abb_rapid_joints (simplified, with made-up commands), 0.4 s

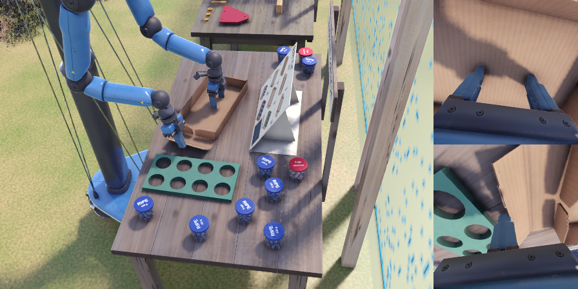R joints 5 -23 107 -7 -67 19, 344 -265 48, 28 -13 -95, 39 92 -1, 0. L joints -23 12 68 0 -79 3, 461 55 15, 1 0 -100, 33 94 0, 75. Torso joints 815. Base. Camera 683 -1499 1304, -11 70 -71, 99 9 -7
T_ROB_R: MoveAbsJ [5.4,-22.7,106.7,-6.6,-67.4,19.0], v10, fine, tool0;
T_ROB_R: g_MoveTo 0.0;
T_ROB_L: MoveAbsJ [-22.7,11.5,67.9,0.0,-79.2,3.3], v10, fine, tool0;
T_ROB_L: g_MoveTo 74.9;
Set_torso [815.2];
Set_base [0.0,0.0,0.0];

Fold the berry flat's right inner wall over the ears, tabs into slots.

T_ROB_R: MoveAbsJ [-2.4,-21.8,112.6,-7.9,-74.9,26.3], v150, fine, tool0;
T_ROB_L: MoveAbsJ [-22.4,11.8,65.7,0.4,-77.4,3.0], v30, fine, tool0;
T_ROB_L: g_MoveTo 76.2;
Set_torso [814.2];
Set_base [0.0,-0.1,0.0];
